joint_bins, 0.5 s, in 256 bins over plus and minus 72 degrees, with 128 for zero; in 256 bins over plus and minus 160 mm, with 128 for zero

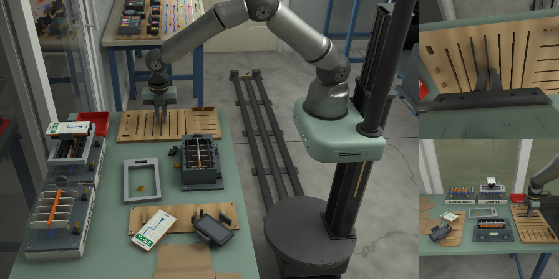R joints -14 44 -16 83 13 54 85, 639 43 881, 0 0 -100, -100 1 0, 11. Torso joints 487. Base. Camera 571 1276 1674, -7 -81 -58, -100 8 1

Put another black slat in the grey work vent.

128 127 128 128 128 129 128 0 128 128 128 128
